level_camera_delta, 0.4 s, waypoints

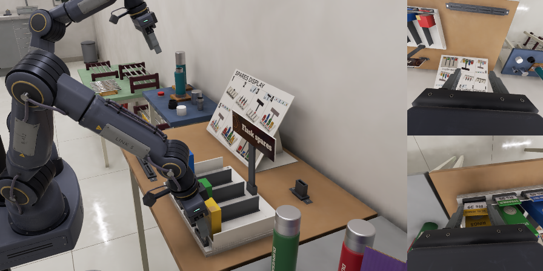R -28 594 724, 22 96 18, -40 -8 91, 55. L -179 248 1256, 31 94 13, -40 1 92, 66. Base. Camera 667, -1 43 90, 100 3 0

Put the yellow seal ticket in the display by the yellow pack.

R500506499501500501497 L500500500500500500500 B500500500
